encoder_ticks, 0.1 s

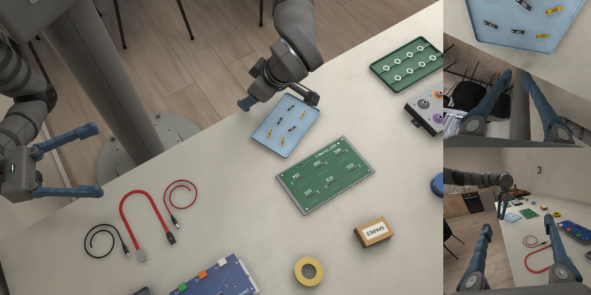R joints -3 -10 48 131 -139 129 -107, 387 -241 182, 63 77 -7, 78 -63 4, 124. L joints 76 23 -90 75 -121 119 13, 496 109 52, -43 -1 -90, 2 -100 0, 26. Camera 811 -296 811, -34 31 -89, 78 61 -9
2017,1934,2599,3542,472,3518,833,124,2911,2308,1029,2898,668,3407,2195,26

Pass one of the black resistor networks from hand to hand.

2017,1934,2599,3542,472,3518,833,124,2911,2308,1029,2897,668,3406,2195,23
